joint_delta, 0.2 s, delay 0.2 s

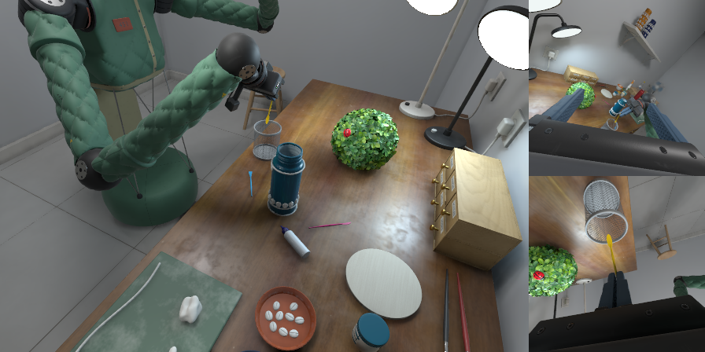R joints 48 29 -19 99 86 -100 -37, 817 -174 194, 6 73 -68, -100 9 1, 2. L joints 59 55 -37 131 53 -43 -124, 714 147 409, 73 -68 -7, -61 -70 37, 110. Torso joints 510. Camera 1097 -827 530, -30 69 -66, 90 44 5

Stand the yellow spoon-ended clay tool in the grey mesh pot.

R466499511505498528474501
